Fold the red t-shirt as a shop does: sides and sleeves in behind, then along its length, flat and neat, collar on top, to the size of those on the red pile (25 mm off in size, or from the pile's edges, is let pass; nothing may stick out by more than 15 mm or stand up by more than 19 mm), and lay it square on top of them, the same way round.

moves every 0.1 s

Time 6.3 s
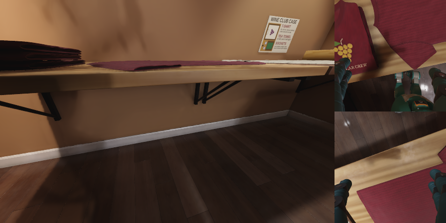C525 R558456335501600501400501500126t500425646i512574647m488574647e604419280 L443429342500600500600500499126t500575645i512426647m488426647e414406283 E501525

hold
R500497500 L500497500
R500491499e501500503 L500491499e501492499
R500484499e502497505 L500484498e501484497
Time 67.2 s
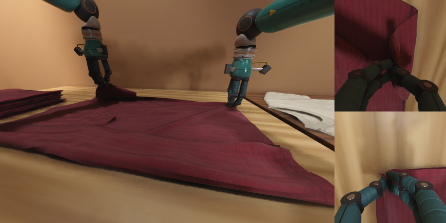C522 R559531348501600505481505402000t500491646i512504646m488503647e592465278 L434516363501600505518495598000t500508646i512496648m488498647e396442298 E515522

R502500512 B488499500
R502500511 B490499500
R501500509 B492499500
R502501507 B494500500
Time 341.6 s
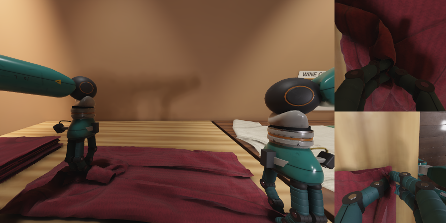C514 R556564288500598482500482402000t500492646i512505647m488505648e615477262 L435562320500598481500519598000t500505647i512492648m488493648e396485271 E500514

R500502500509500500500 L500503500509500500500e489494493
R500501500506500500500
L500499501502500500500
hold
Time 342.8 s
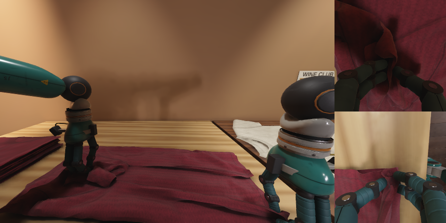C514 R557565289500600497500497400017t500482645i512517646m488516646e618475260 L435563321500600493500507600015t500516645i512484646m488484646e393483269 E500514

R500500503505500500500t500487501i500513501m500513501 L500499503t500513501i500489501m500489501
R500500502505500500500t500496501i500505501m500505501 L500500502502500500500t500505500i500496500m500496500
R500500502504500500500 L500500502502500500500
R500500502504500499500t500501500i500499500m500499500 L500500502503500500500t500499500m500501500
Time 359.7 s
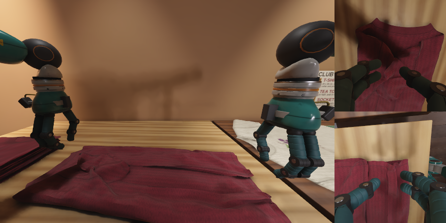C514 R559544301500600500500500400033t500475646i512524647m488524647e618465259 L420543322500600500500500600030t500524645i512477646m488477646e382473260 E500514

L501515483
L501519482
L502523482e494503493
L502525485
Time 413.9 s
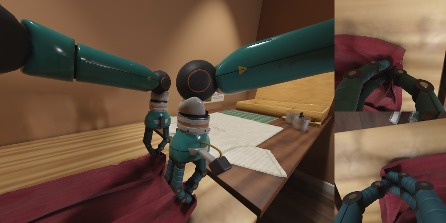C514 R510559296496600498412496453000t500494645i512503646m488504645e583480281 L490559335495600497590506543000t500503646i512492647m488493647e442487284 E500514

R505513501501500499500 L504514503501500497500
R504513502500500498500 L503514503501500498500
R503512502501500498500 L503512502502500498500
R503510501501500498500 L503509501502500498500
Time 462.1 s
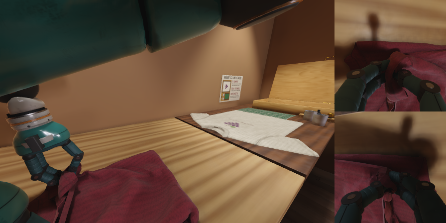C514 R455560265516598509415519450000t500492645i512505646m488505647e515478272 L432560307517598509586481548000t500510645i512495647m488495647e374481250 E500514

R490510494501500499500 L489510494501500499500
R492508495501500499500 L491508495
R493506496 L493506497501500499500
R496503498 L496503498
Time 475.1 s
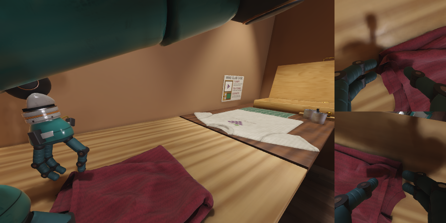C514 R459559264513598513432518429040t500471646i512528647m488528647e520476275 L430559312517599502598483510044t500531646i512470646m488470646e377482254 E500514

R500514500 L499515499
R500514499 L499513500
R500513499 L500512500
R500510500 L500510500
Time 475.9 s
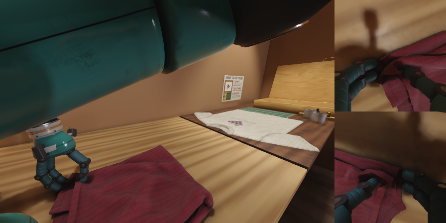C514 R459567264513598513432518429040t500471646i512528647m488528647e518481274 L430567312517599502598483510045t500531646i512470646m488470646e378487255 E500514

hold
hold
hold
Li500499501m500499501
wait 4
Lt500501500
R500501501
R500502501 L500502500500500501500
R500503500 L500504500m500499500
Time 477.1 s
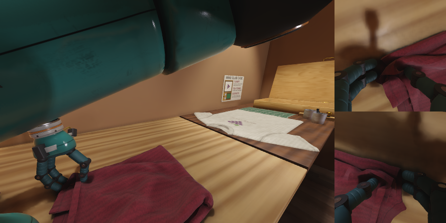C514 R459567264513598513432518429040t500471646i512528647m488528647e519481274 L430567312515599502598484510045t500532646i512470647m488470647e378487255 E500514

R500503500 Li500498500
hold
Rt500499499
Ri500502500 Lt500499500
Li500497501m500498501
Rm500502500
R501502501t500501501
R501502501500500500500t500503501i500496501m500496501 Lt500495500i500504501m500504501
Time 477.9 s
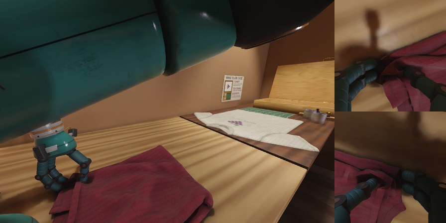C514 R459567264512598513432518429040t500470645i512528646m488527646e519481274 L430567312515599502598485510045t500532646i512470646m488470646e379487255 E500514

R502502502499500500500t500504501i500496501m500496501 L501503500500500501500i500504500m500505500
R503502503t500505500 L502503500t500495500i500505500
R503502503501500499500t500505500i500495500m500495500 L504503500500500499500t500495500i500505500m500505500
R502502503502500498500t500505500i500495500m500495500 L503502500500500498500t500495500i500505500m500505500
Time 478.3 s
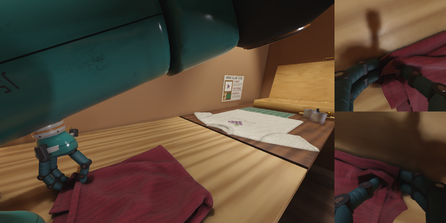C514 R460567264513598513432518429031t500475646i512523647m488522647e519481275 L431568312515599502598485510034t500526646i512475646m488475646e379487256 E500514

R502502502502500498500t500505500i500495500m500495500 L502502500500500498500t500495500i500505500
R502501502503500498500t500505500i500495500m500495500 L502502500500500498500t500495500i500505500m500505500
R502501502503500497500t500505500i500495500m500495500 L503502500500500497500t500495500i500505500m500505500
R502501502503500496500t500505500i500495500m500495500 L502501500500500497500t500495500i500505500
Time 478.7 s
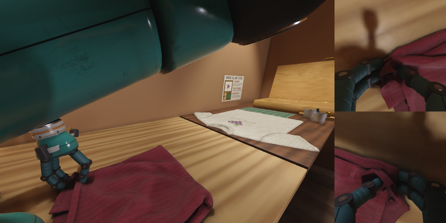C514 R461568265516597517432524430020t500480646i512517647m488517647e518480274 L432568312518598502598481510024t500521646i512480647m488480646e379487255 E500514

R501501502503500496500t500505500i500495500m500495500 L501501500500500497500t500495500i500505500m500505500
R501501502504500496500t500505500i500495500m500495500 L502501500500500497500t500495500i500505500m500505500
R502501501505500496500t500506500i500495500m500495500 L502501500500500497500t500494500i500505500m500505500
R502501501505500495500t500506500i500494500m500494500 L502501500500500496500t500494500i500505500m500505500
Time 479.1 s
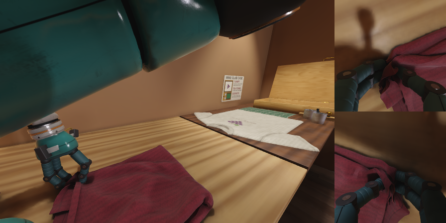C514 R462568266522595523434532432011t500484646i512513647m488513647e514480271 L433568312523597502597477510016t500517646i512485647m488484647e378488254 E500514

R502501502504500495500t500506500i500494500m500494500 L502502500500500495500t500494500i500506500m500506500
R501501501503500497500t500507499i500494499m500493499 L502502500501500495500t500493500i500506500m500506500
Rt500502499i500493499m500493499 L502502500501500494500t500493499i500506499m500506499
R500501501i500493499m500492499 L502502500500500493500t500495499i500507499m500507499
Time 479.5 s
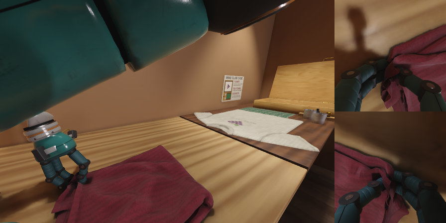C514 R462568267526593527435537434006t500486647i512509648m488509648e511480270 L434568312531595503594469510007t500512647i512488647m488488647e377489252 E500514

Ri500493499 L502502500500500493500t500498499i500507499m500507499
Ri500493499m500492499 L501502500501500494500t500499499i500507499
Rt500508497i500495497m500494497 Li500507499m500507499
Rt500519492i500487494m500487494 L501501501500500499500i500507499m500507499
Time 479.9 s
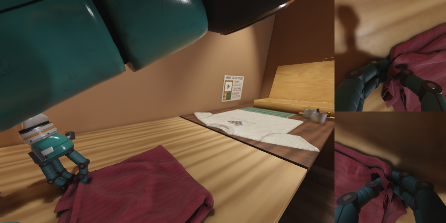C514 R462568267526593527435537433005t500484647i512506647m488506648e511480270 L435568313537593504592463510005t500514647i512493648m488492647e376490250 E500514

Rt500529485i500480489m500480488 Li500508499
Rt500532482i500478487m500477487 Lm500507499
Rt500531483i500478488 Lt500492497i500506497m500505498
Lt500481492i500514493m500513494
Lt500472485i500521488m500520489
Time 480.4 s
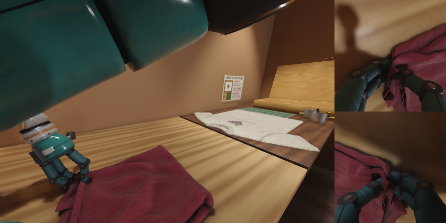C514 R462568267526593527435537434002t500486646i512505647m488505647e511480270 L435568313537593504592462510002t500514647i512495648m488494647e376490250 E500514

Lt500469482i500524486m500523487
Lt500470483
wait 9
R500498500 L500497500
R501494500 L500494500
R501490500500500501500 L500490501499500501500
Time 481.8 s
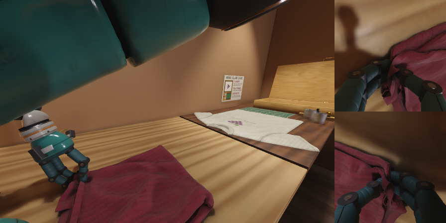C514 R462566267526593527435537433002t500486646i512505647m488505647e512479270 L435566313537593504592463510001t500513646i512495648m488495647e376490250 E500514

R501488501500501502500 L501488501
R501486501 L502486501499499501500
R501485501500501501500 L502485501499499501500
R502484501500501502500 L502484501498499501500
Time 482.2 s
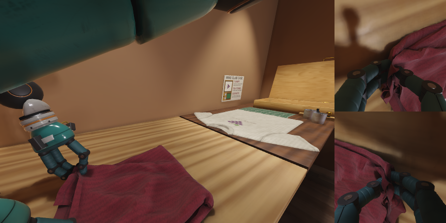C514 R462559267524593527433536434002t500486646i512505647m488505647e514475271 L436560313536593503593464511001t500513646i512495648m488495647e376487251 E500514

R503484502 L503484502498499501500
R503485502500501502500 L503485502498498501500e502490505
R503485502 L504485502498498501500
R504485502500501502500 L504485502498498501500
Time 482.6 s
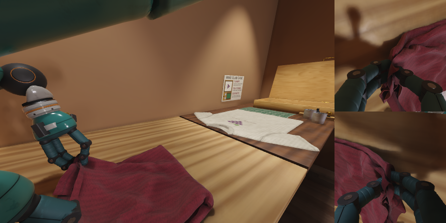C514 R464552268521594526432534435002t500486646i512505647m488505647e517470274 L437553314534594501593466515001t500513646i512495648m488495647e376483253 E500514

R505486502499501502500 L505485503498498501500
R505487502499501502500 L505487503498498501500
R505489502500501501500 L505489503497498501500
R504491502500501501500 L504490503498499501500
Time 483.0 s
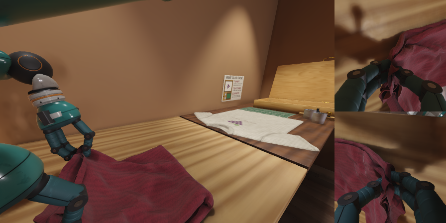C514 R466547269519595526430532436002t500486646i512505647m488505647e521466276 L439547315533595498593468519001t500513646i512495648m488495647e378480255 E500514

R503493502500501501500 L503493502499499501500
L502496501
R500499500m500478488
hold
hold
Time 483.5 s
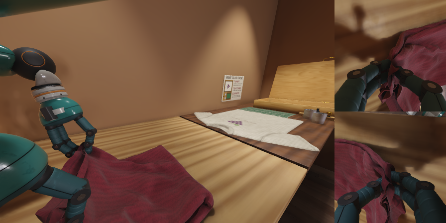C514 R467546269519595526429531437002t500486646i512505647m488505647e523465276 L440546315532595498593469519001t500513646i512495648m488495647e379480256 E500514

hold
hold
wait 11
R502495501500500501500 L502496501499499500500
R504490502500500502500 L504490502498499501500
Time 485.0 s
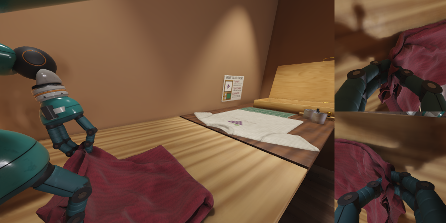C514 R467544270518595526429530437002t500486646i512505647m488505647e523464277 L440544316532595497593469521001t500513646i512495648m488495647e379479257 E500514

R506486504499501503500 L507486504498498502500
R508483504499501503500 L508484505498497502500
R509480505499502503500 L509481505498497502500
R510479505499502503500 L510479506497497503500
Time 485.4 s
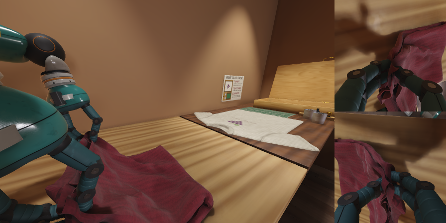C514 R470537271514596524426526438002t500486646i512505647m488505647e530460279 L444537318529596496593473525001t500513646i512495648m488495647e382477260 E500514

R511479506499501503500 L511479506497497503500
R512479506499501503500 L512479506497497502500
R511479506499502503500 L511479506497497502500
R511479506499502502500 L512479507498497502500
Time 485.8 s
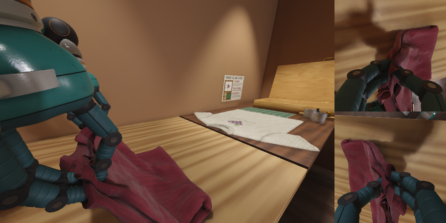C514 R475527274509597522424522439002t500486646i512505647m488505647e539455281 L449528321526596493593478530001t500513646i512495648m488495647e388473265 E500514

R512479507499501502500 L512480507498497503500
R513480507500501503500 L512480507498497502500
R513480506500502503500 L512480507498496502500
R513480507499502502500 L512480507498496502500
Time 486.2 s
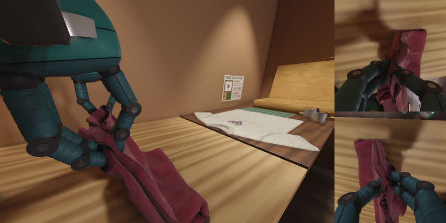C514 R481519277506597522422518441002t500486646i512505647m488505647e548450281 L454519324523597491592482536001t500513646i512494648m488495647e394469270 E500514

R513480507499501502500 L513481507498497502500
R513482507499501502500 L514482508498497502500
R514482507499501502500 L515482508498497502500
R514483507499502502500 L516483508498498502500
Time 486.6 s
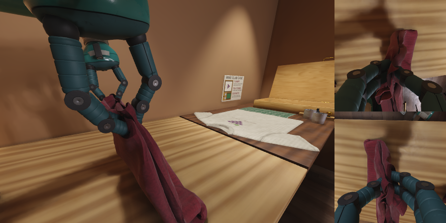C514 R487510280503598520420515442002t500486646i512505647m488505647e557447281 L460511327520597489590486540001t500513646i512494648m488495647e402465275 E500514

R514483507500502503500 L516483508498498501500
R515484507500501502500 L516483509499498501500
R515484507500501502500 L516483509499497502500
R515483507499501502500 L516483508498497502500
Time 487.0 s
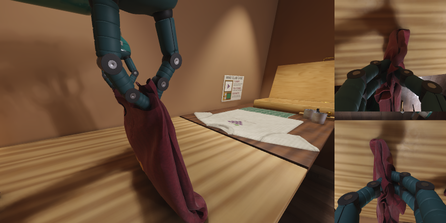C514 R493503283500598520418511443002t500486646i512505647m488505647e567444280 L467503331519597487589489544001t500513646i512494648m488495647e412461279 E500514

R516483508499501502500 L514483506498497501500
R516482508 L511483505499497501500
R515482507500501501500 L508483504500496501500
R515481506 L505482502500495501500
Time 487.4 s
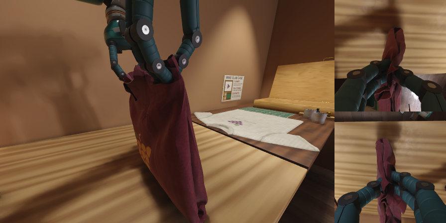C514 R500496287498598519417509444002t500486646i512505647m488505647e575442277 L472496333518597486587491549001t500513646i512494648m488495647e420457281 E500514

R515481505499499501500 L502481499499494501500
R515481504499497501500 L502481497499494501500
R515481504500495500500 L502481496500493501500
R515481503500494500500 L502480494500491500500
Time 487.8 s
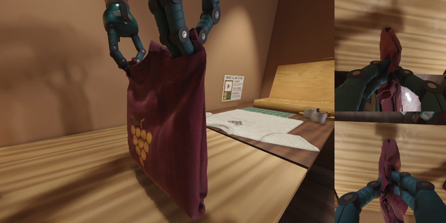C514 R506487289496598519421508440002t500486646i512505647m488505647e582440274 L473487332518598488581492558001t500513646i512494648m488496647e422452280 E500514

R514481502499493501500 L502481493500490500500
R514483501499492500500 L502482492499490501500
R514485502500491500500 L502485492499490500500
R513487503500491500500 L502488491500490500500
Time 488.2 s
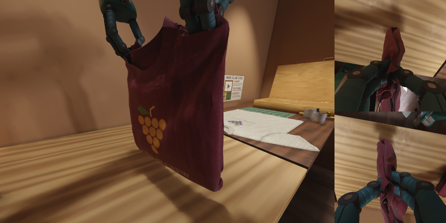C514 R512480290493598517429507430002t500487646i512505647m488505647e589439271 L474480328520598490572493569001t500513646i512494648m488496647e420448278 E500514

R511491503500491500500 L502491491500490500500
R510494503500491500500e510499494 L502493491500490500500e492492494
R509496504500491500500 L502495490500490500500
R509496505500491500500 L501495489500490500500
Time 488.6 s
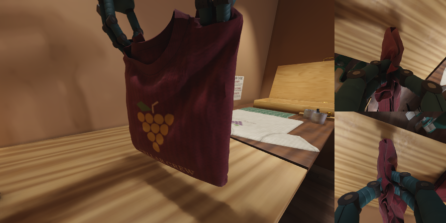C514 R516478291490598516439507421002t500487646i512506647m488505647e593439269 L475478324521598493560493580000t500512646i512495648m488496647e416446276 E500514

R509498505500491499500 L501498489500490500500
R508497504500491500500 L500497489500490500500
R508496504500490500500 L500497488500490500500
R508497504501490500500 L500497487500490499500
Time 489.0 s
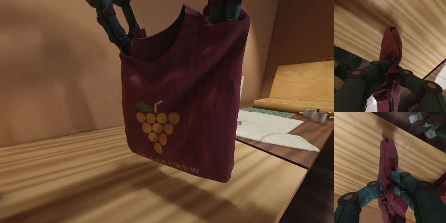C514 R520476293488598514451507413002t500487646i512506647m488505647e596441268 L475477319521598497547493588000t500512646i512495648m488496647e411444273 E500514

R508498503501490500500 L500497486500490499500
R507498503500490500500 L500497486500490500500
R506498503500490499500 L499498486500490500500
R506498503501490499500 L499498485500491500500
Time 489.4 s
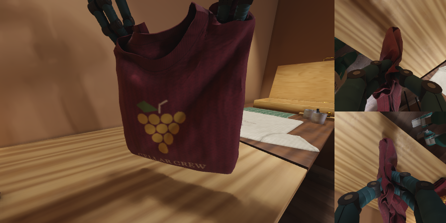C514 R523476294487598513465508407002t500487646i512506647m488505647e599443267 L475476313522598500533492594000t500512646i512495648m488496647e406443270 E500514

R506499503501490500500 L499498485500491500500
R506499503501490500500 L499498485501490500500
R506499503501490500500 L499499485501490500500
R505499503501490500500 L498499485500491500500
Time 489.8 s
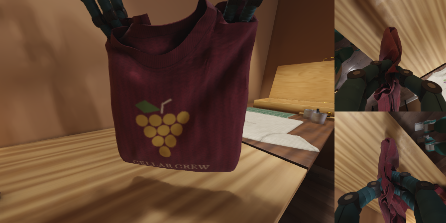C514 R525475296485598512480509403001t500487646i512506647m488505647e601444267 L474475306522598505519491598000t500512646i512495648m488496647e401441267 E500514

R504499502500490500500 L498499485500491499500
R504499502500490500500 L498499485501491499500
R503499502501491500500 L499499485501492500500
R503500501501492499500 L499499487500493500500
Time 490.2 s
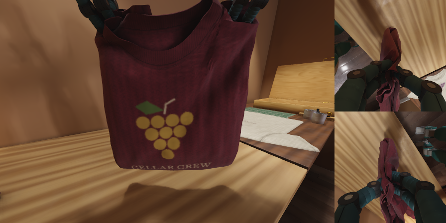C514 R527475297483598511494510401001t500487646i512506647m488505647e602446267 L474475300521597509506490599000t500512646i512495648m488496647e398440263 E500514

R503500501501494499500 L499500490500494500500
R502500501501495500500 L499500492500495500500
hold
R500499500500499500500 L500499499500499500500m500521488
